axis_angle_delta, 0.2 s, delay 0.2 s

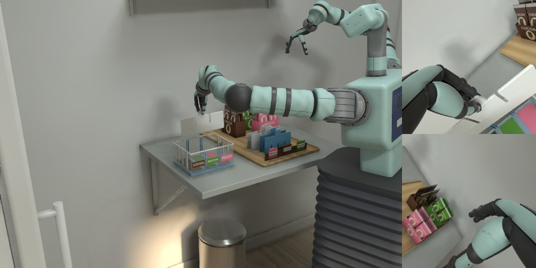R 479 -264 416, 0 0 -100, 100 -7 0, 81, tips 13 -10 103, 18 89 104, 3 90 105. L 642 213 221, 3 -9 -100, -94 34 -5, 0, tips 12 -33 105, 21 -44 106, 6 -46 105. Base. Camera -437 1459 701, 62 -71 -33, -76 -65 -2

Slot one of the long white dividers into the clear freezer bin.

left position: 0.7 2.6 -1.2; rotation: -0.11 0.99 -0.04 0.1; thumb: 0.1 -0.9 -0.3; index: -0.1 0.5 -0.2; middle: -0.1 0.4 -0.2
